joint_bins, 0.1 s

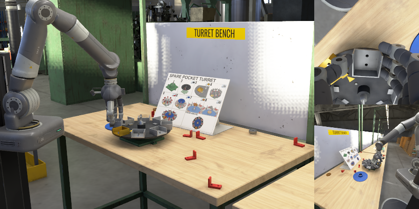R joints -9 13 44 125 -27 53 -58, 331 318 966, 1 1 -100, -26 97 1, 55, tips 0 -39 176, 30 31 177, 0 40 178, -30 39 178. Torso joints 727. Base. Camera 1077 -1292 1450, -30 93 -23, 95 30 -3

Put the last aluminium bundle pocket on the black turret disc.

127 129 128 128 127 127 129 67 128 128 128 128 128 128 128 128 128 128 128 128 128 128 128 128
